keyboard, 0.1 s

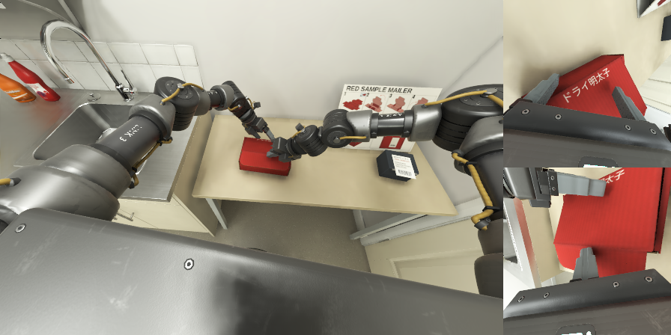R 75 546 416, -52 78 35, 84 54 3, 0. L 65 602 555, 56 82 -10, 61 -50 -62, 100. Base. Camera 695, 0 84 54, 100 0 0

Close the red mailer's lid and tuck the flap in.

R> a1 r9 L> d1 f1 s1
